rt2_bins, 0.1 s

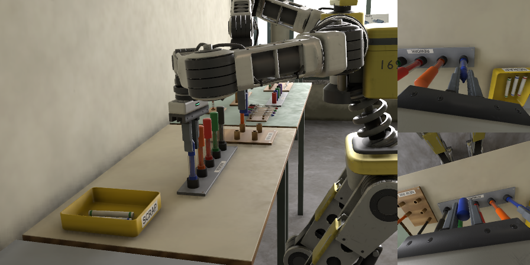R 293 -21 183, 0 -1 -100, 3 100 -1, 23. L 393 163 118, 0 0 -100, 27 96 0, 17. Base. Camera 73 1201 464, 27 -92 -28, -96 -26 -5

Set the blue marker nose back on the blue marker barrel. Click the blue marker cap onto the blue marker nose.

0 128 128 128 128 128 128 255 128 128 128 128 129 128 193 128 128 128
